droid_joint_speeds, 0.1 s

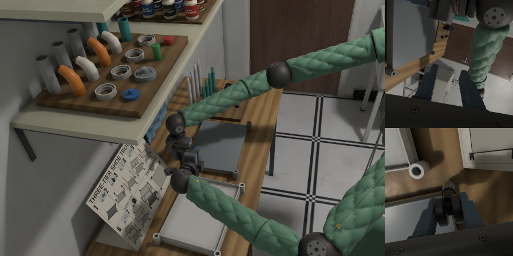R joints 70 -5 -78 38 67 -82 132, 974 156 83, 0 0 -100, 100 2 0, 35. L joints 50 52 -55 85 -42 63 8, 846 270 252, 5 -96 -28, 1 -28 96, 35. Torso joints 780. Base. Camera 446 1259 1298, 29 -70 -65, -95 -30 -10

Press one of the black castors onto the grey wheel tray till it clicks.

[-0.03, -0.06, 0.00, -0.13, -0.02, 0.05, -0.07, 0.77, 0.00, -0.01, 0.00, -0.02, 0.00, 0.01, 0.00, 0.68, -0.001, 0.000, 0.000, 0.00]
